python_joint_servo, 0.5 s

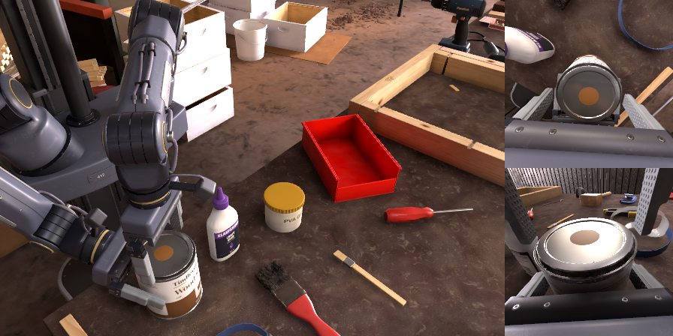R joints 27 49 14 119 137 46 -18, 557 -154 62, 82 47 -31, 50 -87 0, 105. L joints -36 74 4 36 -19 84 72, 553 -156 133, 0 0 -100, 50 -87 0, 110. Torso joints 504. Camera 973 -369 663, -54 56 -63, 73 69 -2
right.servo_j([0.480, 0.853, 0.240, 2.070, 2.395, 0.808, -0.320])
right.gripper.move(0.105)
left.servo_j([-0.636, 1.286, 0.063, 0.620, -0.337, 1.465, 1.254])
left.gripper.move(0.110)
torso.move(0.504)

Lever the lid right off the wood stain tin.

right.gripper.move(0.088)
left.servo_j([-0.639, 1.282, 0.059, 0.640, -0.341, 1.447, 1.261])
left.gripper.move(0.088)
